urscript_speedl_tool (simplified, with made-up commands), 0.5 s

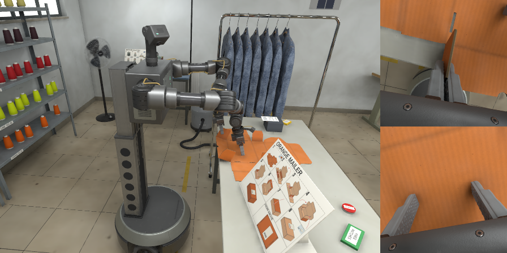R 332 778 1227, 27 96 -1, -5 0 -100, 80. L 225 732 1366, 23 97 0, -3 1 -100, 3. Base. Camera 795, 1 45 89, 100 -2 0

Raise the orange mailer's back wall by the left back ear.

right: speedl(in_tool([-0.001, 0.000, 0.001, 0.00, 0.00, 0.00]), a=5)
right: rq_move(69)
left: speedl(in_tool([0.088, 0.001, 0.028, 0.00, 0.00, 0.00]), a=5)
left: rq_move(248)
set_base([0.000, 0.000, 0.000])
